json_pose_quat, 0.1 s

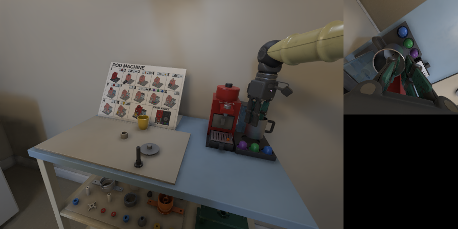R 875 -436 122, -1 0 -100, -65 76 1, 15. Camera 280 -238 341, 91 18 -38, 22 -97 7
{"arm": {"position": [0.875, -0.436, 0.122], "rotation": [0.004, 0.344, -0.939, -0.003], "gripper": 0.015}}

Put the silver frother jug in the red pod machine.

{"arm": {"position": [0.886, -0.439, 0.112], "rotation": [-0.003, 0.365, -0.931, 0.004], "gripper": 0.007}}
